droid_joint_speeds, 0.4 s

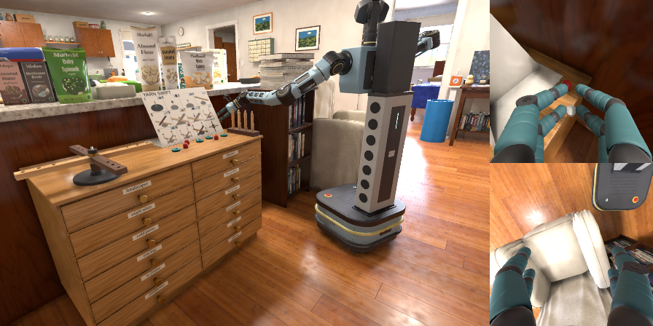R joints 35 119 -29 122 115 -85 -75, 322 -426 931, 0 0 -100, 0 100 0, 112, tips 19 -66 131, 19 66 131, -19 66 131, -19 -66 131. L joints 33 43 -12 56 -1 -50 146, 599 669 755, 48 67 -56, 82 -58 0, 10, tips 18 13 131, 19 -13 131, -19 -15 132, -19 15 132. Torso joints 567. Base. Camera -991 1277 1036, 84 -42 -34, -45 -89 -3

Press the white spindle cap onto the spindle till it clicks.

[0.00, 0.00, 0.00, 0.00, 0.00, 0.00, 0.00, 0.00, 0.000, 0.000, 0.000, 0.000, 0.000, 0.000, 0.000, 0.000, 0.000, 0.000, 0.000, 0.000, -0.04, 0.23, 0.00, 0.27, 0.86, 0.17, -0.89, 0.91, 0.000, 0.000, 0.000, 0.000, 0.000, 0.000, 0.000, 0.003, -0.004, 0.000, -0.002, -0.003, 0.000, 0.000, 0.000, 0.000]
